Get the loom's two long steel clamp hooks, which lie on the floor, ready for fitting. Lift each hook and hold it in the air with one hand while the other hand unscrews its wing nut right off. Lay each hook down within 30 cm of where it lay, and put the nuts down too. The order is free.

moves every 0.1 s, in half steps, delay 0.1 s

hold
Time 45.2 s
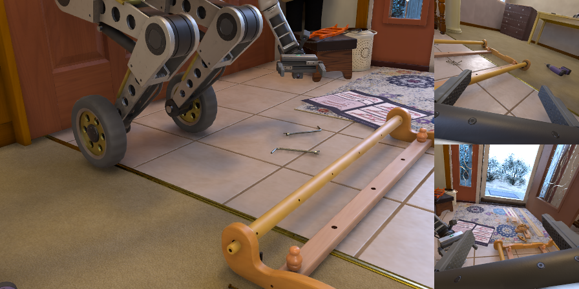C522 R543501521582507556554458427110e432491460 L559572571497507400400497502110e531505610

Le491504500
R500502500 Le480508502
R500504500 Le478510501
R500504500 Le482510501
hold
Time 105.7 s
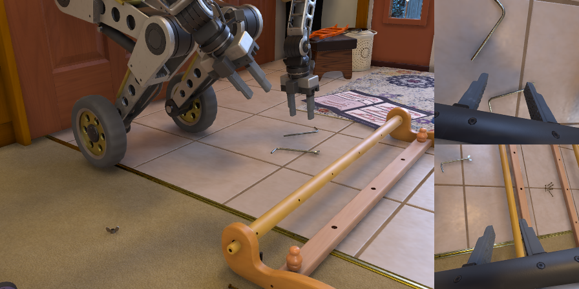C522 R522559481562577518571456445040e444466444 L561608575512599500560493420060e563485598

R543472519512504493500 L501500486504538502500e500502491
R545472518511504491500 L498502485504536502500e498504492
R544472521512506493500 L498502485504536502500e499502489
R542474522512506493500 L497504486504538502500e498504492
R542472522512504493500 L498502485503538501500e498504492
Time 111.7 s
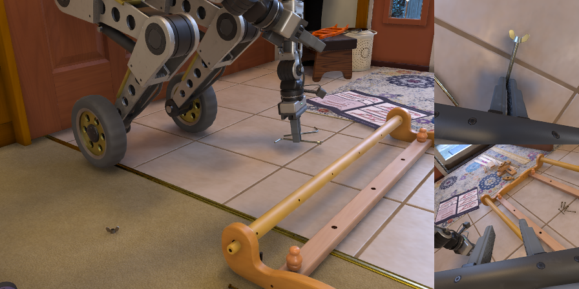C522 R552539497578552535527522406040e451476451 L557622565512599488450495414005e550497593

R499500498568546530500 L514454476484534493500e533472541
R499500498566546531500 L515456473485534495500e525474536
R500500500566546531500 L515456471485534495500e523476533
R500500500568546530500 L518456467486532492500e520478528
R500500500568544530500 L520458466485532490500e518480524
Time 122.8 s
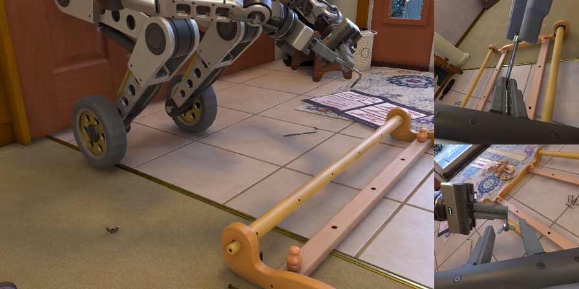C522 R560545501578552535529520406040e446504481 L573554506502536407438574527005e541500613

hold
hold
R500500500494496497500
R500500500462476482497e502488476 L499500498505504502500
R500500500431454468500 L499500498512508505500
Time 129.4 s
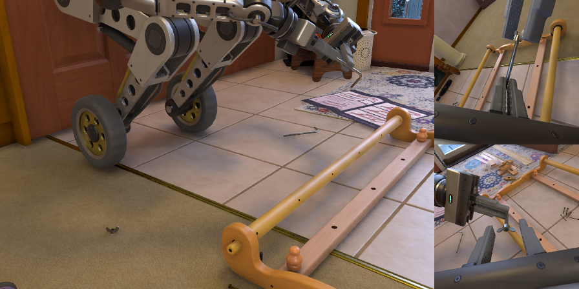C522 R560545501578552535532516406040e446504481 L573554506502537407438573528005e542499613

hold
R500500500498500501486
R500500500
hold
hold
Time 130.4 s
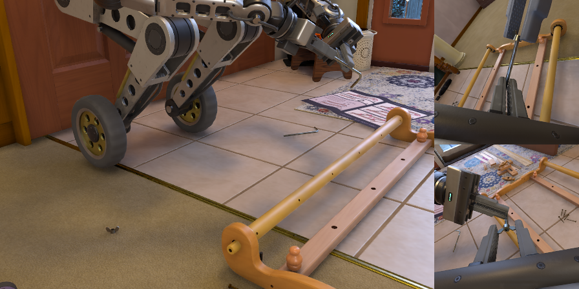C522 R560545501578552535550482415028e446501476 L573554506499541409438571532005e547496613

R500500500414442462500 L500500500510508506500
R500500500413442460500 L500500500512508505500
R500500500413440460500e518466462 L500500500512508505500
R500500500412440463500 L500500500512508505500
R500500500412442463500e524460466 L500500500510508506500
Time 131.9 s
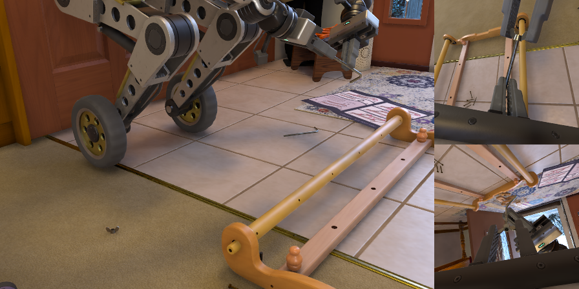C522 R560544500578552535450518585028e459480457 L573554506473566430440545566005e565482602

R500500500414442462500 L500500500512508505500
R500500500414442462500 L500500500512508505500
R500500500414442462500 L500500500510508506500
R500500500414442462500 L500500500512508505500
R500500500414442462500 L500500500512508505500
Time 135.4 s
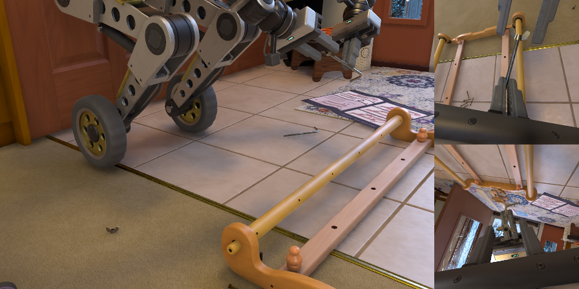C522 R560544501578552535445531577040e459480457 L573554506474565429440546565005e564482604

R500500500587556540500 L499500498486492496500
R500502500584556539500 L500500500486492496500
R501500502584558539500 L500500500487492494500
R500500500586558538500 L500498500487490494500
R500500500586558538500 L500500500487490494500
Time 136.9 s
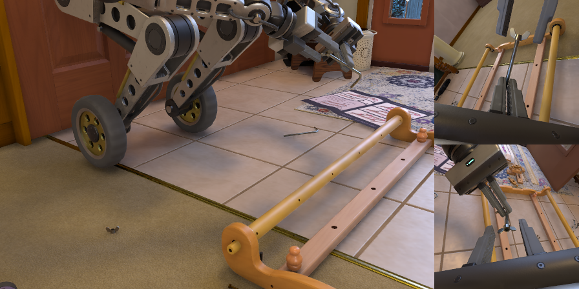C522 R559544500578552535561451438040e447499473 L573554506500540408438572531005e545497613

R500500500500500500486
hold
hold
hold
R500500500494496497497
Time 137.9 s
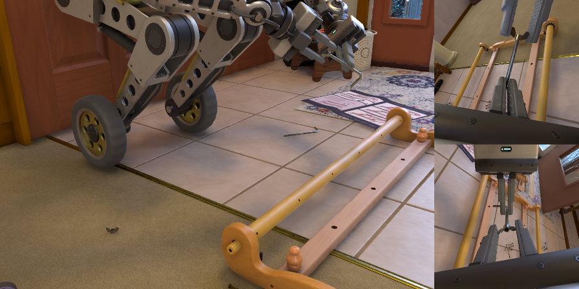C522 R560544500578552535552415512028e450493466 L573554506493547412437567540005e552493612

R500500500414442462500 L498500501512506505500
R500500500413440460500 L500500500512508505500
R500498500413440460500 L500500500510508506500
R500498500414442462500 L500500500510508506500
R500500500414442462500 L499500503510508506500
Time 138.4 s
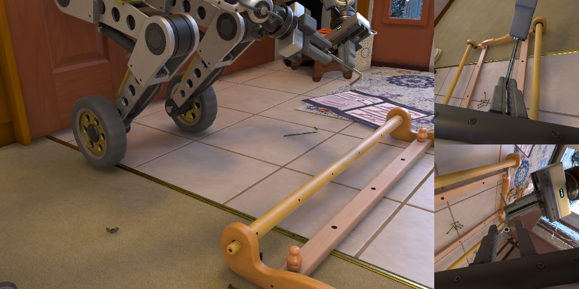C522 R559544500578552535501443582028e456483459 L573554506486555417437560550005e559487609

R500500500414442462500 L500500500512508505500
R500500500414442462500 L500500500512508505500
R500498500416442461500 L500500500510508506500
R498500501414442462500 L500500500510508506500e518482483
R498500501414442462500 L498500501512508505500
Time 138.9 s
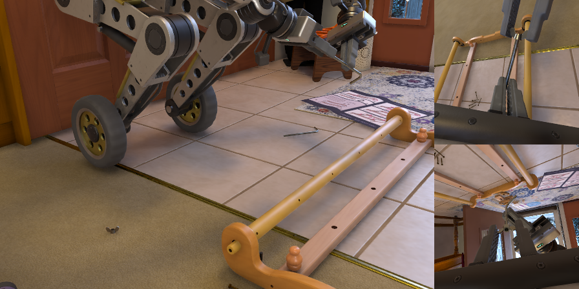C522 R559544500578553535443535574028e459480457 L573554506476563426439550562005e564483605

R500500500414442462500 L501498502511506503500
R500500500414442462500 L501500502509506504500
R500500500414442462500 L500500500510508506500
R500500500414442462500 L500500500512508505500
R499500498414442462500 L500500500512508505500
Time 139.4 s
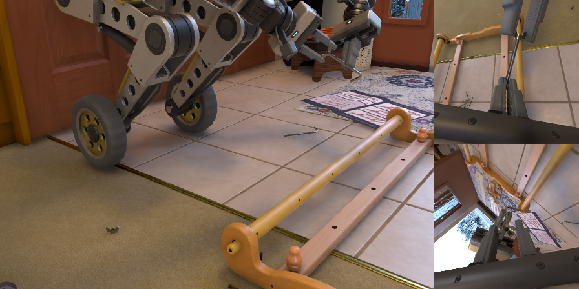C522 R559544501578553534445583498028e460478457 L573554506469568434441541570005e567479600

R499500498416440461500 L500500500510506506500
R500500500416440461500 L500500500510506506500
R498500501414442462500 L500500500512508505500
R500498500413444460500 L500498500512508505500
R500500500416442461500 L500500500510508506500
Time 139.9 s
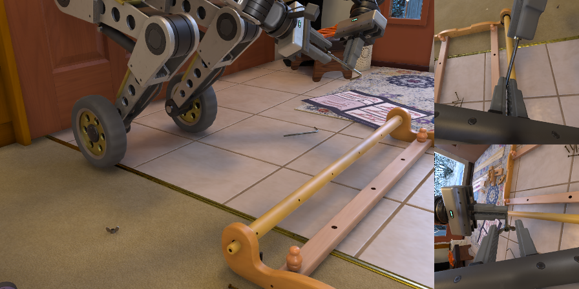C522 R559544500578552534498556417028e462475456 L573554506462573444445531577005e568478594

R500500500416442461500 L500500500510506506500
R500500500414442462500 L500500500509506504500
R500500500414442462500 L500500500509508504500
R498500501414440462500 L500500500512508505500
R500500500419444463500e525470500 L500500500512508505500
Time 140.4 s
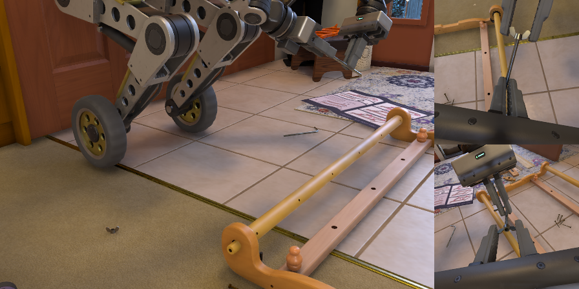C522 R559544500578552535557465425028e466471455 L573554506454577455449519584005e569477587

R500500500450466478500
R500500500484488493500
hold
hold
R498498501500500500512 L500498500
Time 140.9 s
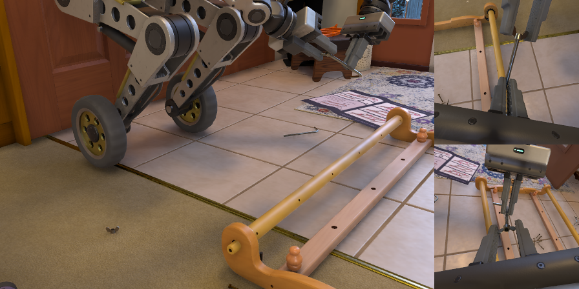C522 R559544500578552535561451437028e468469456 L573554506453577457450517585005e569476585

hold
hold
L500500500
R500500500506504503500
R500500500538524518500 L500500500495496498500
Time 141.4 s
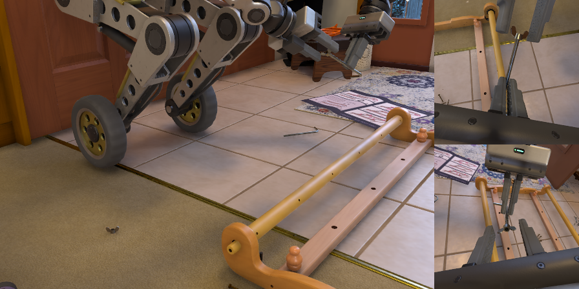C522 R559544500578552535561453436040e468468455 L573554506453577457450517585005e569476585

R500502500569548532500 L500500500488492495500
R500502500584558538500 L500500500487492494500
R501498502586558538500 L500500500487492494500
R499500498587558540500 L500500500485490495500
R500500500586558538500 L500500500485490495500
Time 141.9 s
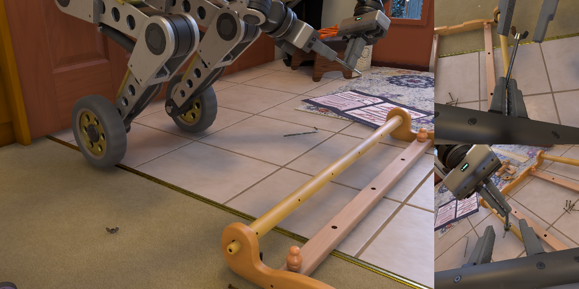C522 R559544500578552535521530407040e463474456 L573554506461574445445530578005e568478593

R500500500584558539500 L500498500487490494500
R500500500584558539500 L500498500487492494500
R502498499586558538500 L500500500485492495500
R500502500586558538500 L501500497485492495500
R500500500586558538500 L500500500488490495500
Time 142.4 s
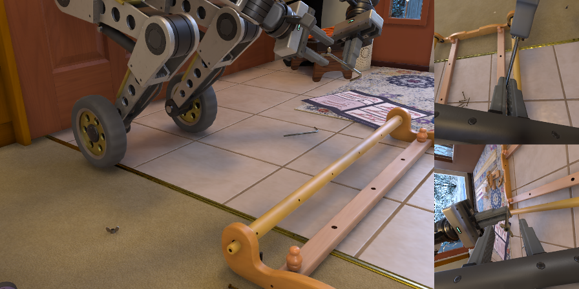C522 R559544500578552535460584464040e461477456 L573554506470568433441542569005e566480601

R498500501587558540500 L500500500488490495500
R500500500587558540500 L500500500485492495500
R500500500584558539500 L500500500485492495500
R500500500584558539500 L500498500487490494500
R500500500586558538500 L502498499487490494500
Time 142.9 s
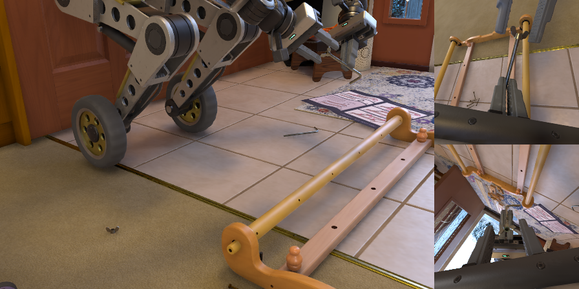C522 R559544500578552534438554557040e459479457 L573554506480560423438553558005e563483606

R500500500586558538500 L500500500485492495500
R499502498586556538500 L499500498485492495500
R500500500586556538500 L499500498487490494500
R500500500585558541500 L500500500487490494500
R500500500585558541500 L500500500487492494500
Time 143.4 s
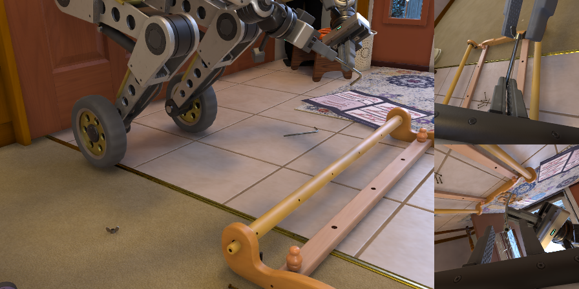C522 R559544500578552535478470593040e458481458 L573554506490551415437563545005e556489611

R500500500586558538500 L500498500485492495500
R500500500586558538500 L500498500485490495500
R500500500586558538500 L500500500487490494500
R500500500586558538500 L499500498487490494500
R498500501581554537500 L500500500487492494500
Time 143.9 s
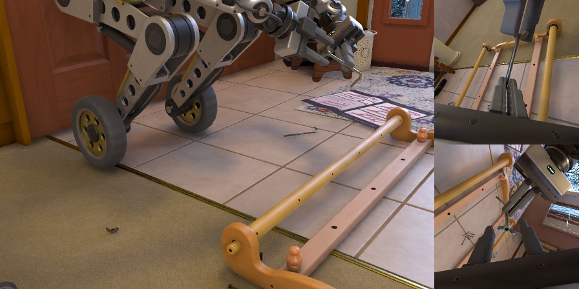C522 R559544500578552535545415527040e452489463 L573554506501539408438572530005e546497613

R500500500550534522500
L500500500497498499500
L502500499
R500500500500500500486 L500500500
hold
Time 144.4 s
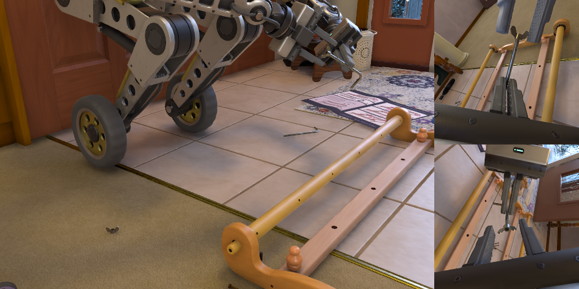C522 R559544500578552535552415509028e450493465 L573554506503537407438574527005e542499613

hold
hold
R500500500494496497497
R500500500463476484500 L499498498505504504500
R501500502432454470500 L499500498510508506500
R501500502419444463500 L499498498513510506500
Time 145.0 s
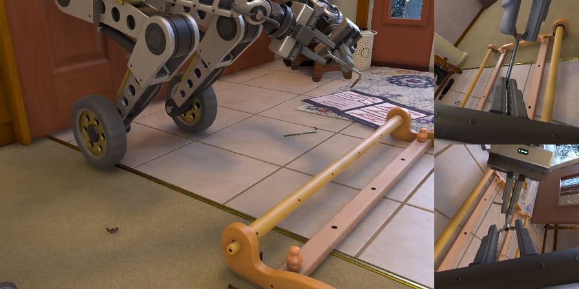C522 R559544500578552535543415531028e452489463 L573554506500539408438572531005e546496613

R501500502416442462500 L498500501516510507500
R500500500416442461500 L497498499516510507500
R501500502416444461500 L500500500513510506500
R501500502416444462500 L500500500513510506500
R501500502416444462500 L498500501514510508500
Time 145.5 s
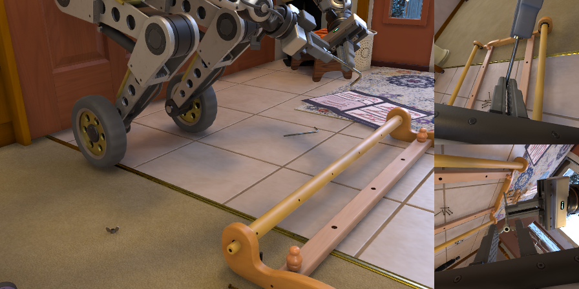C522 R559544500578552535484463592028e457482458 L573554506490551415437563545005e557488610

R500498500416444462500 L499498498514510508500e535470480
R500500500416444462500 L498500501513510506500
R501500502416442462500 L500500500515510505500
R501502502415442463500 L500500500515510505500
R500500500416444462500 L500500500513510506500
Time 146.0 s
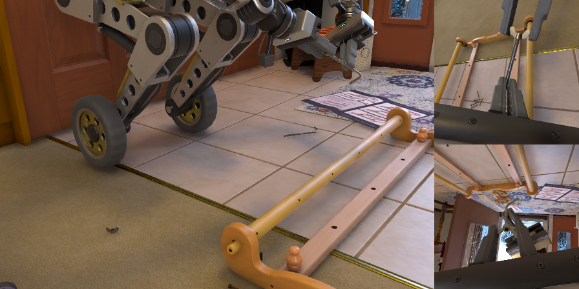C522 R559544500578552535440546565028e459479457 L573554506479561424438552559005e565481605

R500500500416444462500 L500500500514510508500
R500500500416444462500 L500500500515510505500
R500500500416444461500 L500500500515510505500
R500500500416442461500 L500500500513508506500
R500500500416442462500 L500500500513508506500
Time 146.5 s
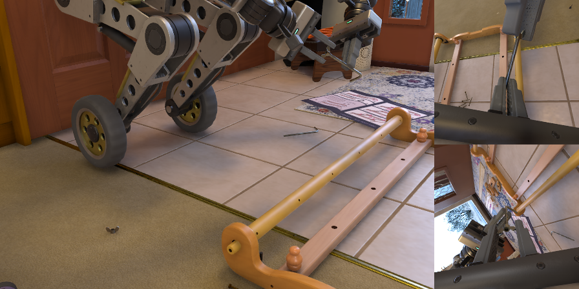C522 R559544500578552534454585476028e460477456 L573554506468569435442540571005e568478598

R500500500416444462500 L500500500516508507500
R500500500416444462500 L500500500516510507500
R500498500416444462500 L500500500513510506500
R500500500416442462500 L500500500513510506500
R500500500416442462500 L500500500515510505500
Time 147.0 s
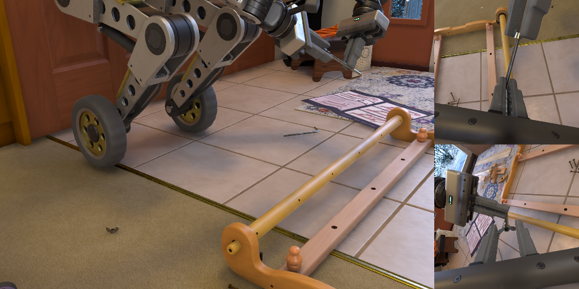C522 R559544500578553534511542410028e463474456 L573554506458575448447526580005e569476590

R500500500418442461500 L500500500515510505500
R500500500418442461500e515482498 L500500500513510506500
R500500500416444462500e524472498 L500500500513510506500
R500498500416444462500e530464499 L500498500513510506500
R497498499416442462500 L498500501516510507500
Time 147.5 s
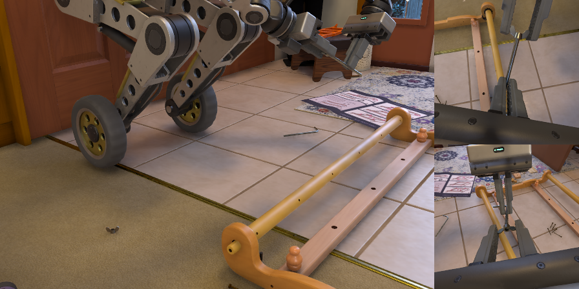C522 R559544500578552534558459430028e468468455 L573554506450578462453512588005e569475580

R496496498416442462500e521468500 L500500500516508507500
R497498499422448464500e510488501 L500500500515508505500
R498500501452468477500 L500500500508506502500
R498500501482488492500
R500500500497498499500
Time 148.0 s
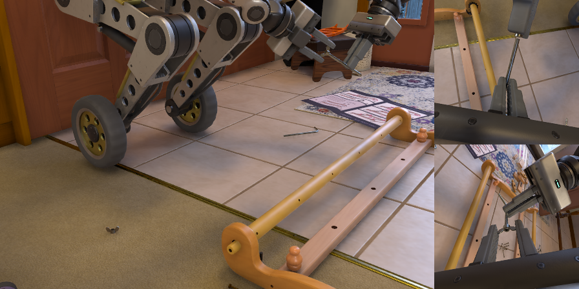C522 R558544500578552535557418495028e472464455 L573554506444579475459500591005e566475571

hold
hold
R493496492499500503500 L504504502503496501500
R484494484498502504500e489486485 L507508505506492499500
R467498470493504511500e494464481 L512516509511486499500
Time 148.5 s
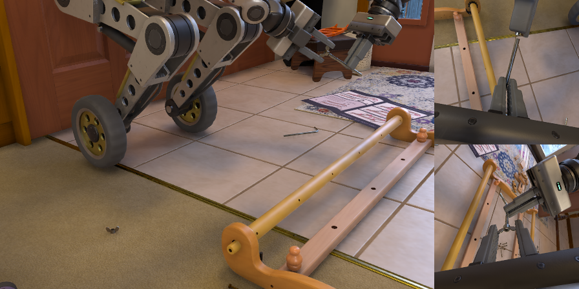C522 R558543499577553534558419496028e471462454 L573555506444579475457499590005e566475571

R447508459488506519500e500444479 L515526514514480497500
R430520446485508522500e495448480 L515534522519474496500
R414534438484508525500e483462478 L514538529520470495500
R408538439485506522500e470478476 L510540534520468495500
R408540444488506519500e464490477 L503542537520468495500
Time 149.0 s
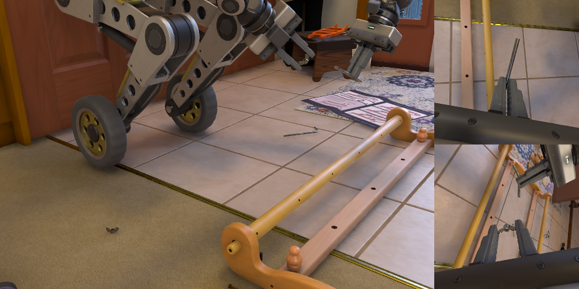C522 R537549484567571521573431501028e467451448 L577564513454586476436486575005e566477574

R409544448489506518500e466494480 L499542542520468495500
R408546451489506518500e457508481 L494544547518468495500
R407546454489506518500e444516479 L488546548516466496500
R405548458489504518500e441520481 L486544549518466495500
R405550458488504516500e441522485 L483546551518466495500
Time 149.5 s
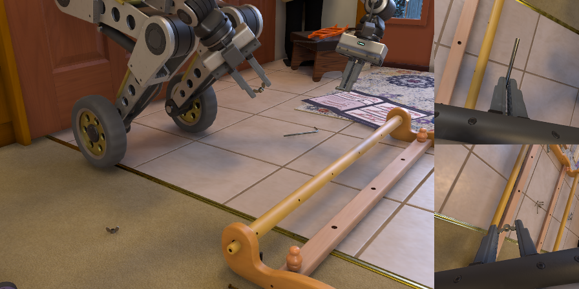C522 R514560473556582511582443503028e453454442 L575575524464591479417479552005e567478584

R404550460490504515500e441524490 L480546553516466496500
R406550464490504515500e443524493 L477548557513466495500
R405550467490504515500e448526497 L476548555512466493500
R404552469490506515500e454526501 L474548556513464495500
R403552470490506515500e458526503 L473548554513464495500
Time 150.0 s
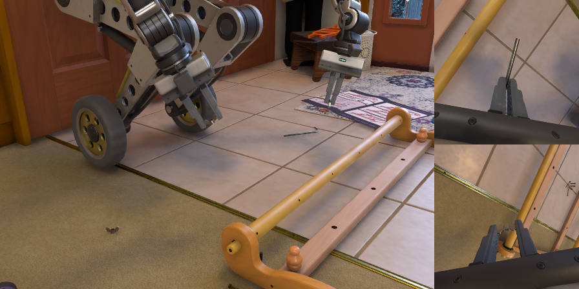C522 R486575462543590500590457504028e438461441 L569589540476595482404479516005e567480593

R403554475490504515500e460528507 L473552554512464493500
R404554476490504515500 L471550551509464492500
R405556478490506515500 L470550549509464492500
R404558481488506516500 L472552548509462492500
R406560484488506516500 L476552546508462493500
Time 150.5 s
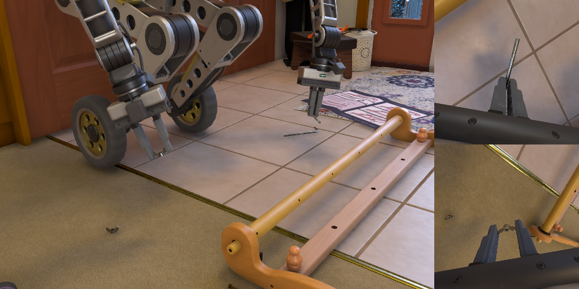C522 R462589456532594491595469503028e429470444 L562601553487598485402485485005e563485595

R407562486488506516500 L476552543508462493500
R407566491489506518500 L479552540507462492500
R410570496488506519500 L480552534504462491500
R417574499486506520500 L485552529504462491500
R420576502487506521500 L487552526504462491500
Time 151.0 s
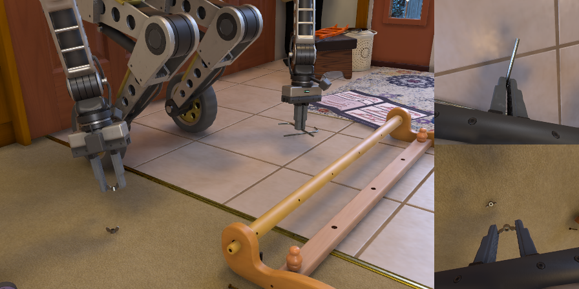C522 R437607454515597479599484501028e428485454 L556615563499599488413493452005e553495597

R436574504487506521500 L490546519502466492500
R454568508488506519500 L495538515501472493500
R474556510488506516500 L498532508502478495500
R484544509491504512500 L498526505502482495500
R494530506 L498520504501490497500
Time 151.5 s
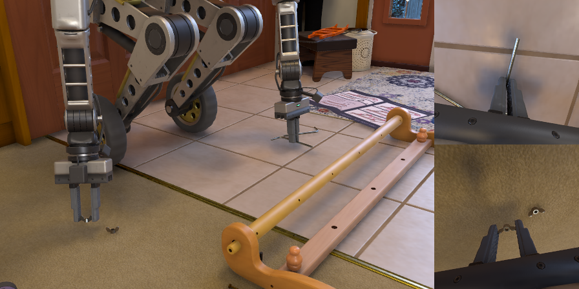C522 R424626456497595467600502496028e431502474 L554627568509599491429500429005e540504593

R498518504 L501516502
R501508502 L503508498
R503504501500500500512 L503502498499500498513
L502500499
hold
